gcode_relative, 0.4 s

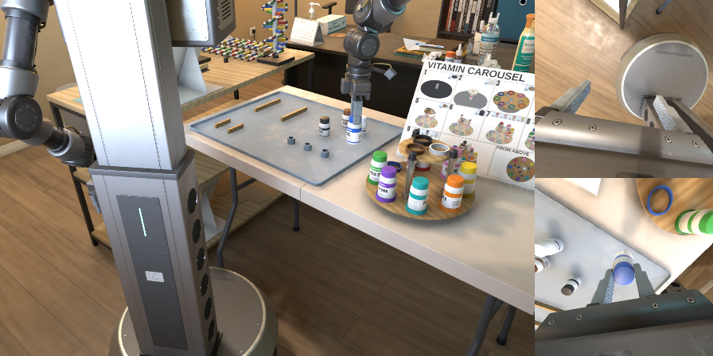R 261 -478 867, 0 0 -100, -98 -18 0, 34. L 95 248 584, 8 -3 -100, -13 -99 2, 110. Base. Camera -934 -457 1373, 84 17 -51, 18 -98 -3

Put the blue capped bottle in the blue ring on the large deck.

T1 G91 G1 X-54.2 Y-74.7 Z-14.0 A0.2 B0.1 C-8.3 S27.4
